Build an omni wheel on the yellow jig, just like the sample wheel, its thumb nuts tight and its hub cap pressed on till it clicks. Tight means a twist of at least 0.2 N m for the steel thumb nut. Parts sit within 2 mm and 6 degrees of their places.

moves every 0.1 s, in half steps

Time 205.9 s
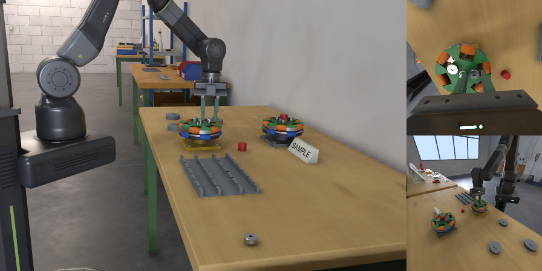C516 R512575561500600500599500514032e451447551

R498498500500390500500
R498500500500390500500
R498500502500390500500
R496498501500388500500
R496498499500396500500
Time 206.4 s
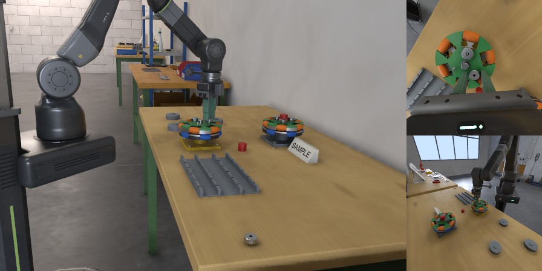C516 R512575561500600499538500592032e451447551

R498498500500436500500
R498498500500478500500
hold
R498498500500500500486
hold
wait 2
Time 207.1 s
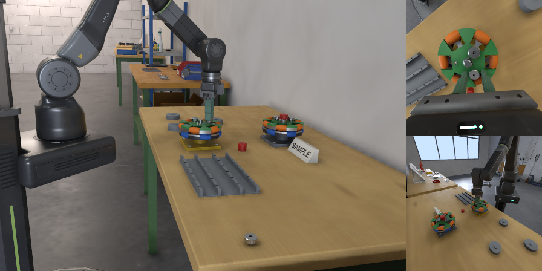C516 R512575561500600499520501598024e451447552

hold
hold
R496498499500508498493
R496498499500546498504
R496498499500588500500
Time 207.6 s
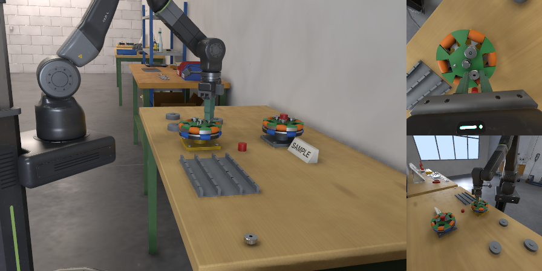C516 R512575561500600499543500590023e451447551

R496498499502608500500
R496498499500610500500
R496498499500610500500
R496498499500612500500
R496498499500612500500
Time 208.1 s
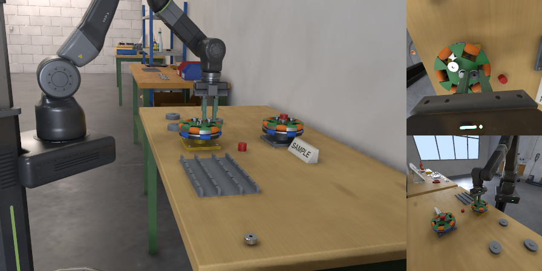C516 R512575561500600500600500508024e451447551

R496498499500610500500
R496498499500610500500
R496498499500612500500
R496498499500612500500
R496498499500610500500
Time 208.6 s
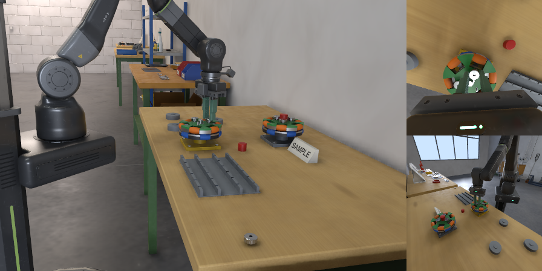C516 R512575561500600500557500418024e451447551

R496498499500610500500
R496498499500612500500
R496498499500612500500
R496498499500610500500
R496498499500610500500
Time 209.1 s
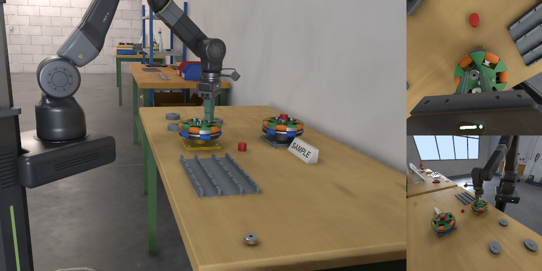C516 R512575561500600500458500409024e451447551

R496498499500612500500
R496498499500612500500
R496498499500610500500
R496498499500610500500
R496498499500612500500
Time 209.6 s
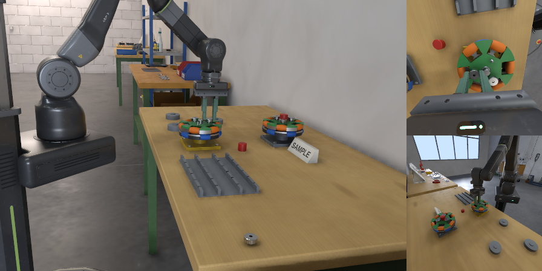C516 R512575561500600500400500491024e451447551

R496498499498612500500
R496498499498610500500
R496498499500610500500
R496498499500604498514
R496496499500566500508
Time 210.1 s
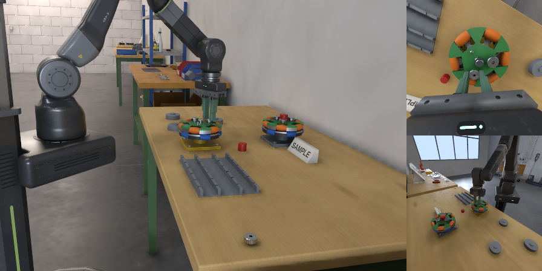C516 R512575561500600500437500578024e451447551

R496496499500524500500
R498498500
hold
hold
hold
hold
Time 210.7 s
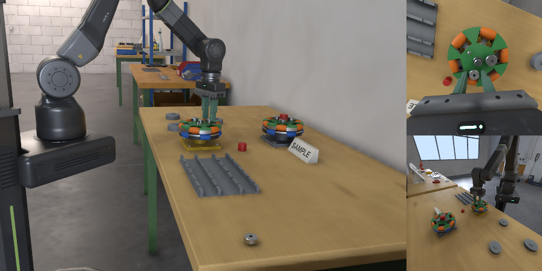C516 R512575561500600500441500580032e451447551

R498498500500452500500
R498498500500406500500
R498498500500390500500
R498498500500390500500
R498498500500390500500
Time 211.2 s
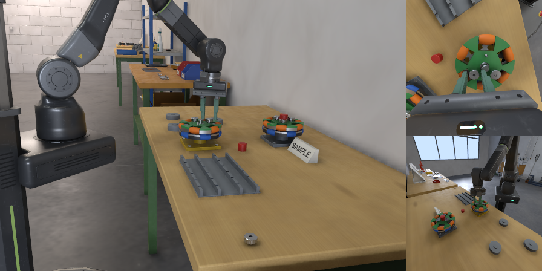C516 R512575561500600500400500507032e451447551

R498498500500390500500
R496498499500388500500
R496498499500388500500
R498498500500390500500
R498498500500390500500
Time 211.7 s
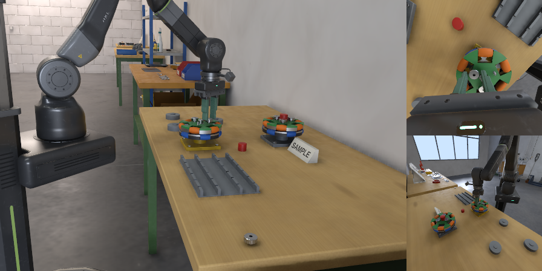C516 R512575561500600500444500417032e451447551

R498500500500390500500
R498500500500388500500
R498498500500388502500
R496498499500390500500
R498498500500390500500
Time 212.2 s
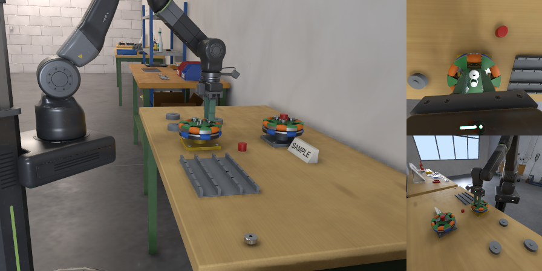C516 R512575561500600500544500410032e451447551

R498498500500390500500
R498498500500388500500
R498498500500388500500
R498498500500390500500
R498498500500390500500
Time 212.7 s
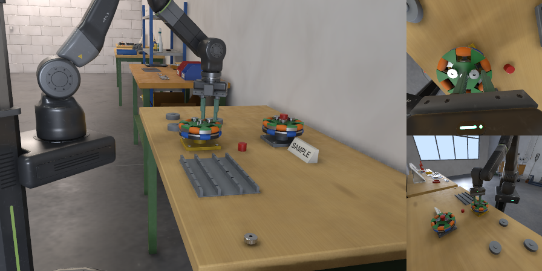C516 R512575561499600500600501493032e451447551

R496498499500390498500
R496498499500388498500
R498498500500388500500
R498500500500390500500
R498500500500390500500
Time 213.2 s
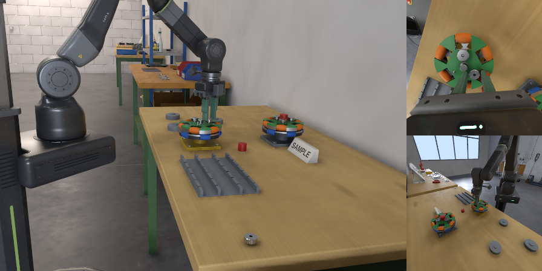C516 R512575561500600500556500583032e451447551

R498498500500396500500
R498498500500436500500
R498498500500478500500
hold
R498498500500500498486
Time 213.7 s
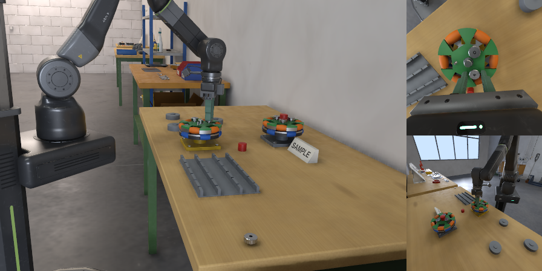C516 R512575561500600500520500598032e451447551

hold
R496498501500500500500
hold
hold
hold
R496498499500508500493
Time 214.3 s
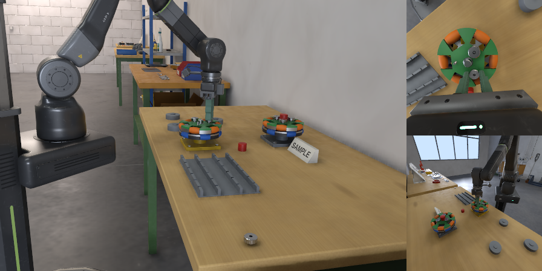C516 R512575561500600500521500598024e451447551

R496498499500546500504
R496498499500588500500
R496498499500608500500
R496498499500610500500
R496498499500610500500
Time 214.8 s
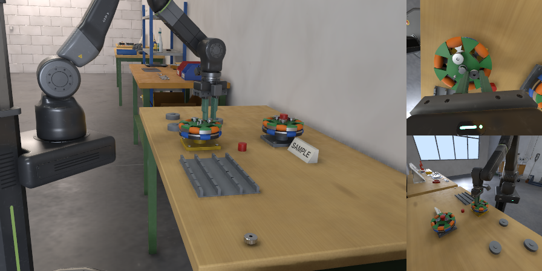C516 R512575561500600500587500549024e451447551

R496498499500612500500
R496498499500612500500
R496498499500610500500
R498498500500610500500
R498498500500612500500
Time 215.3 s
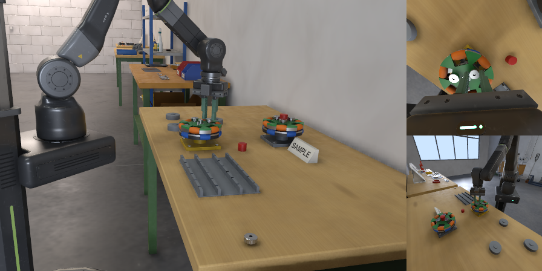C516 R512575561500600500586500449024e451447551

R498498500500612500500
R498498500500612500500
R498498500500610500500
R498498500500610500500
R498498500500612498500
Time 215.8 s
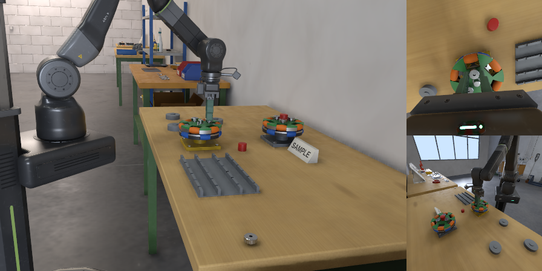C516 R512575561500600500498500400024e451447551

R498498500498612498500
R498498498500610500500
R498498498500610500500
R498498498500612500500
R498498498500612500500
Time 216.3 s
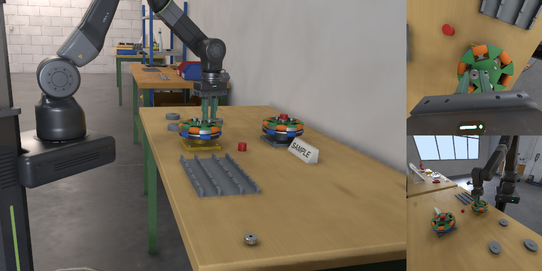C516 R512575561500600500413500452024e451447551

R498498498500610500500
R497498497498610500500
R497498497498612500500
R497498497498612500500
R497498497500610498500
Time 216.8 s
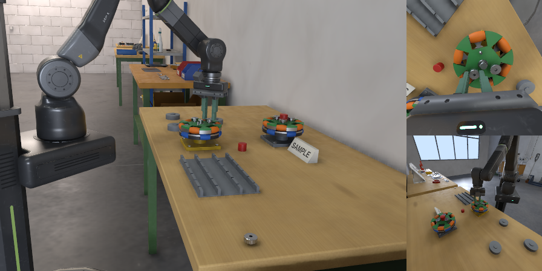C516 R512575561500600500414500551024e451447551

R497498497500602498515
R497498497498566500508
hold
hold
hold
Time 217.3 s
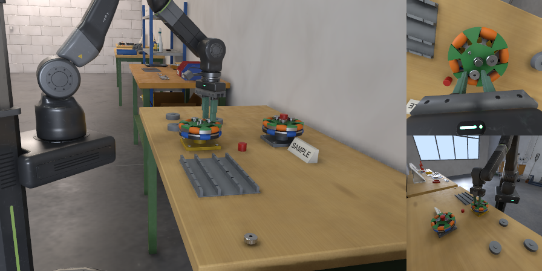C516 R512575561500600500440500580032e451447551

hold
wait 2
R498498500500454500500
R498498500500408500500
R498498500500390500500
R498498500500388500500
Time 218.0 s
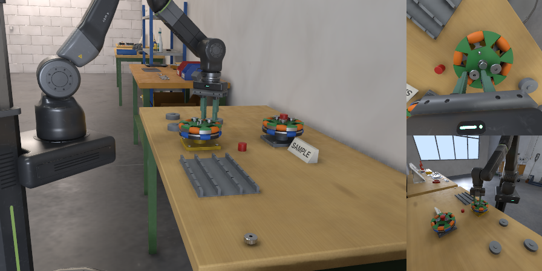C516 R512575561500600499407500537032e451447551

R498498500500390500500
R496498499500390500500
R496498501500388502500
R498498502500388502500
R498498500500390500500
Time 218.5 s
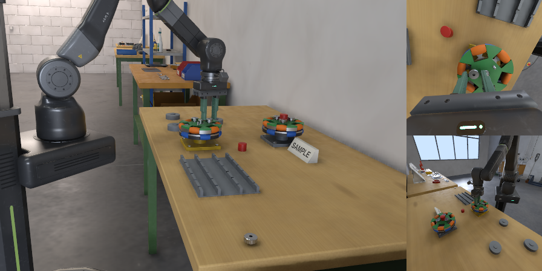C516 R512575561500600500421500438032e451447551

R498498500500390500500
R498498500500390500500
R498500500500390500500
R498498500500388500500
R496498499500388500500
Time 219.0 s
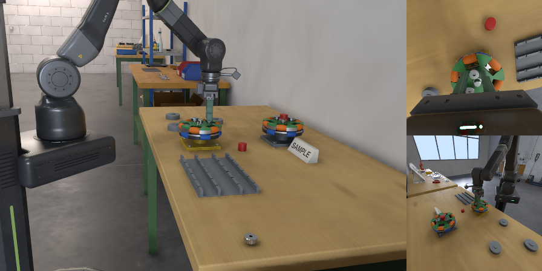C516 R512575561500600500514500401032e451447551

R496498499500390500500
R498498500500390500500
R498498500500388500500
R498500500500388500500
R498500500500390500500
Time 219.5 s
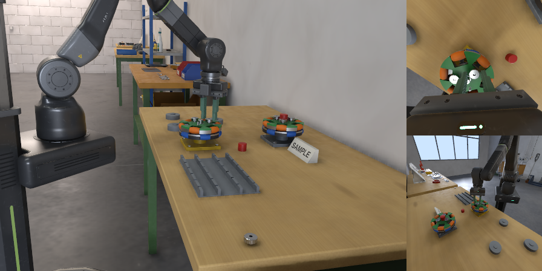C516 R512575561500600500593500463032e451447551

R498498500498390500500
R498498500498390500500
R498498502500390500500
R498498500500388500500
R498498500500388500500
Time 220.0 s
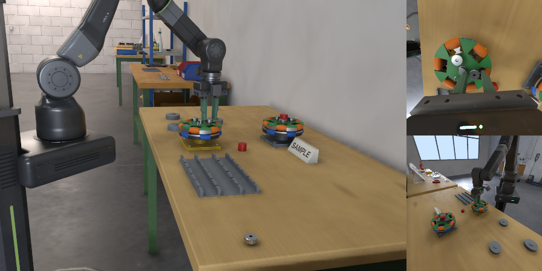C516 R512575561500600500579500561032e451447551

R496498499500390500500
R496498499500398500500
R498498500500436500500
R498498500500476500500
hold
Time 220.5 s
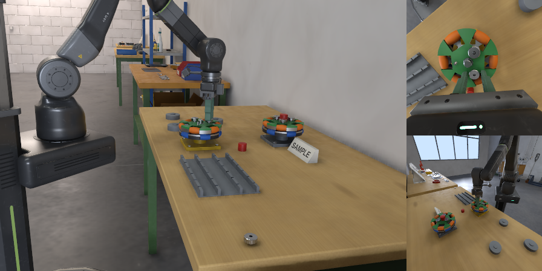C516 R512575561500600500520500598032e451447551

R498498500500500500486
hold
hold
hold
hold
hold
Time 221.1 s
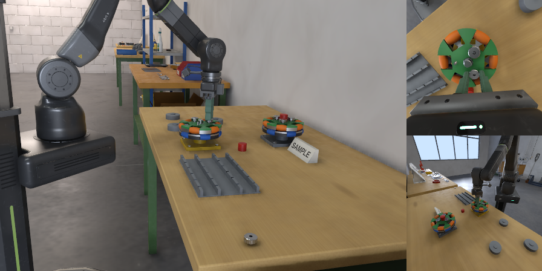C516 R512575561500600500520500598024e451447551

R498498500500508500500
R498498500500548498493
R498498500500588498504
R498498500500606500500
R496498499500610500500
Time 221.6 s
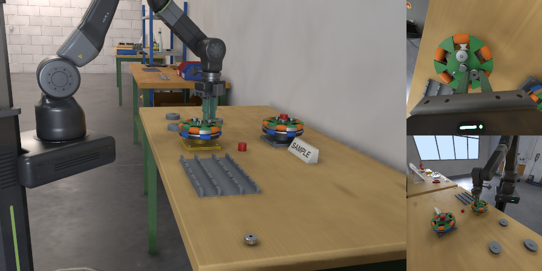C516 R512575561500600500575500566023e451447551

R496498499500612500500
R496498499500612500500
R496500499500610500500
R498500500500610500500
R498498500500612500500
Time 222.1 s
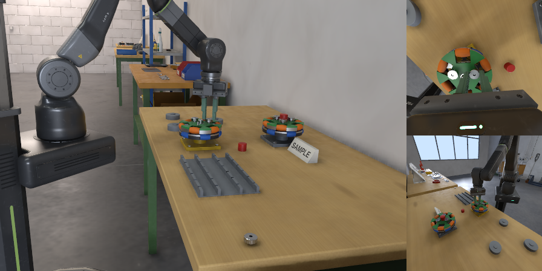C516 R512575561500600500595500468024e451447551

R498498500500612500500
R498498500500610500500
R498498500500610500500
R498498500500612498500
R498498500500612498500
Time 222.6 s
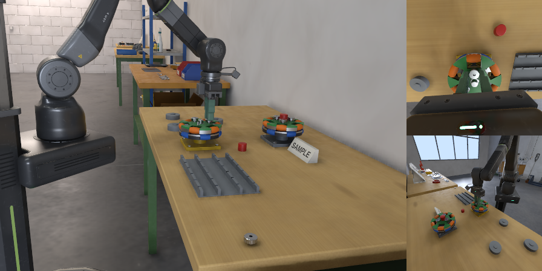C516 R512575561500600500519500402024e451447551

R496498499500610500500
R496498499500610500500
R498498500500612500500
R498498500500612500500
R498498500500610500500
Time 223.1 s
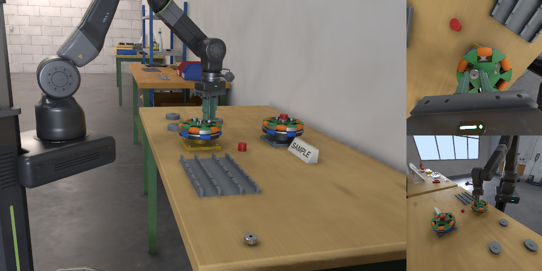C516 R512575561500600500425500434024e451447551

R498498500500610498500
R498498500500612498500
R498498500500612500500
R496498499500610500500
R496498499500610498500
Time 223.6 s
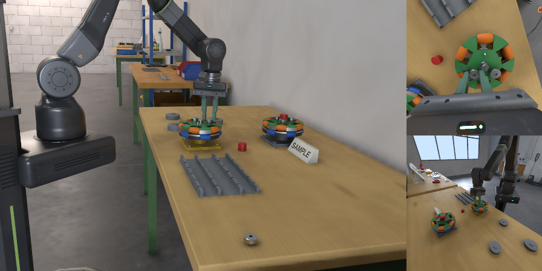C516 R512575561500600500405500532024e451447551

R496498499500612498500
R496498499500604500514
R498498500500564502508
R498498500500522500500
hold
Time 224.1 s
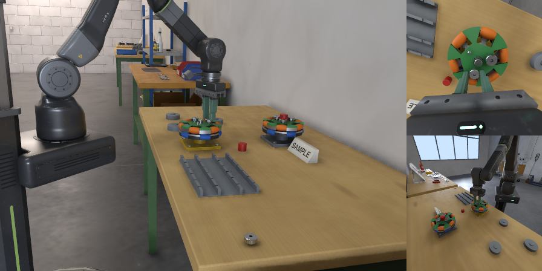C516 R512575561500600500440500580032e451447551

R498498500500500500500
hold
hold
hold
R498498500500456500500
R498498500500414500500
